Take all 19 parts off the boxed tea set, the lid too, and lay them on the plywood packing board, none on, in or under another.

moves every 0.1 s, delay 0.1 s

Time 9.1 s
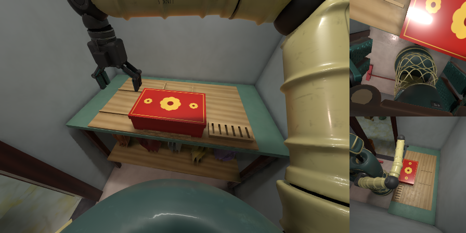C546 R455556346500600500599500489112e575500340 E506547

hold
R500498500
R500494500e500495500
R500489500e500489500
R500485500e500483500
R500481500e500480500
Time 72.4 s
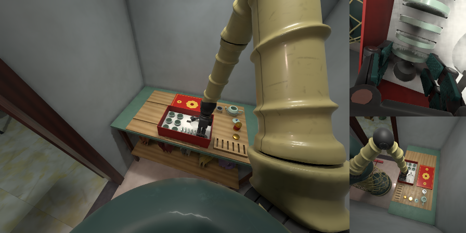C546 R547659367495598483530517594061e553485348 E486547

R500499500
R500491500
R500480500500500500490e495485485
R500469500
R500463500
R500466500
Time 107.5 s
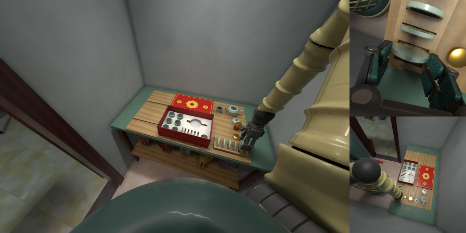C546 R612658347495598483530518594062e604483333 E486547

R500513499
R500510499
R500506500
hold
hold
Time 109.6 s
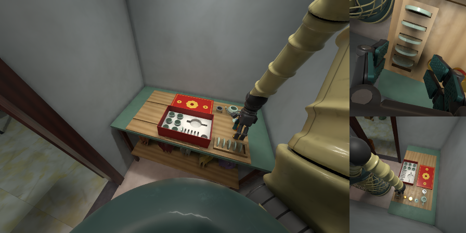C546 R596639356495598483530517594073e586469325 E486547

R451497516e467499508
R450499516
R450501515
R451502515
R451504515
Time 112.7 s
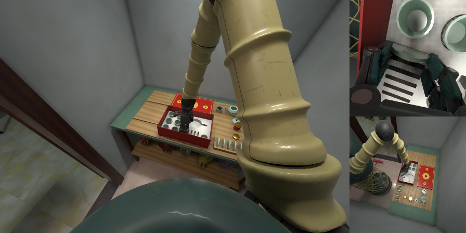C546 R520658375495598483530518594062e533486346 E486547

R500465499
R500464500
R500468500
R500478500
hold
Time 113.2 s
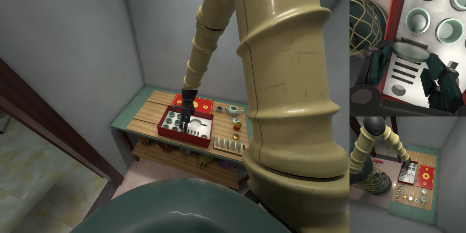C546 R520642376494598483530517594062e535475336 E486547

R499499500
hold
hold
R514496495e506495495
R530492490
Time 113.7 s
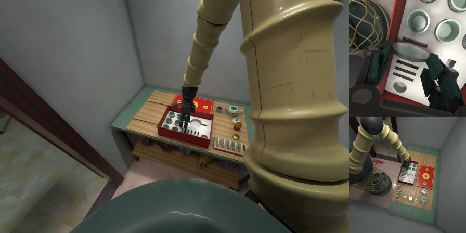C546 R520639376495598483530518594062e535474335 E486547

R542489486
R548489484
R550489484
R550489484
R551490484e528489486
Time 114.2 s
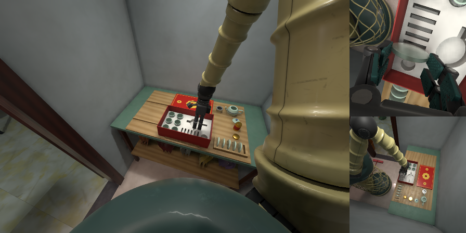C546 R545633368494598483530518594062e556466327 E486547

R553492483e527491486
R553495483
R552497483
R552498483
R552500483
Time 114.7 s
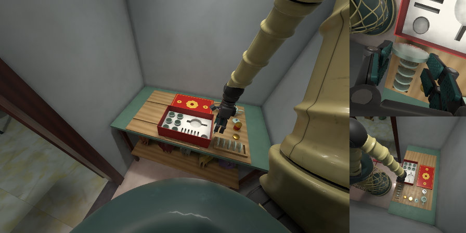C546 R574630358493598483530518594062e575463320 E486547

R552502484
R552505485e526503495
R551509485
R549514485
R547522486
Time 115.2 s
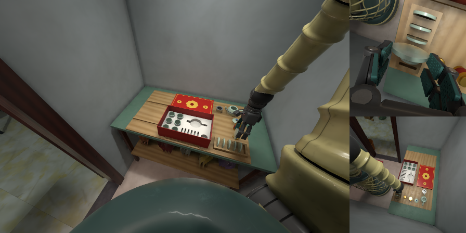C546 R602633349493598483530518594062e594466317 E486547

R542530487
R531536491
R520538494
R510532496
R504523498
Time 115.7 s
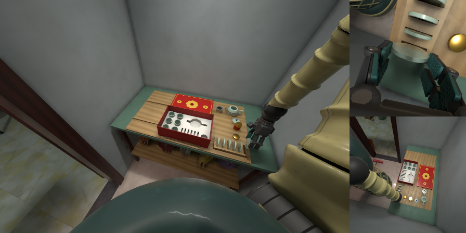C546 R619650344494598483530518594062e607477324 E486547

R501511499
hold
R499499500
hold
hold
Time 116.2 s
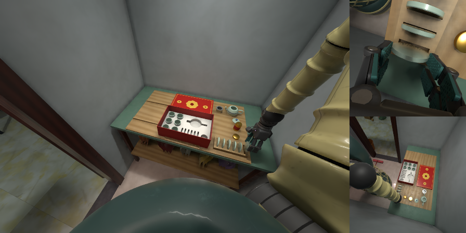C546 R620656344495598483530518594062e610482329 E486547

hold
R499502500
R499505500
R499510500
R500514500
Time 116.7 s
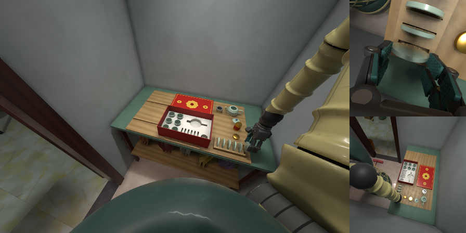C546 R620658344495598483530518594062e611484331 E486547

R500514499
R500511499
R500505500
R499501500
hold
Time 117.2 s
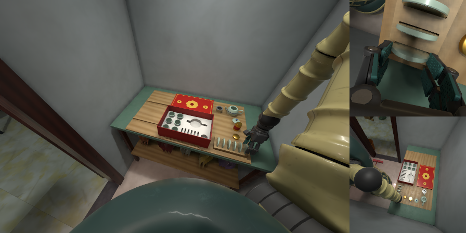C546 R620663344494598483530518594062e612488334 E486547

hold
R499501499500500500514
R499501499500500500511
hold
hold
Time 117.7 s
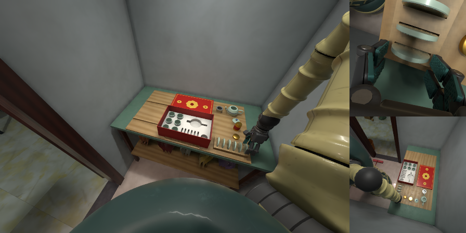C546 R620664344495598483530518594073e612488334 E486547

R500497501
R501484503
R500472505e489477484
R498468505e485475483
R493470506501500500484
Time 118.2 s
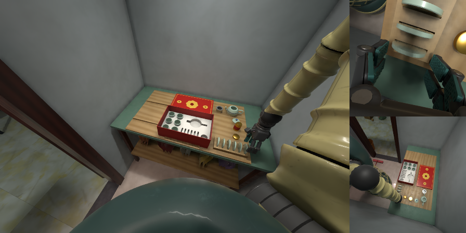C546 R620657345495598483530517594073e610483330 E486547

R481474513
R469479518501500499500
R460484521501500499500
R454487522502500499500
R452491521502500500500
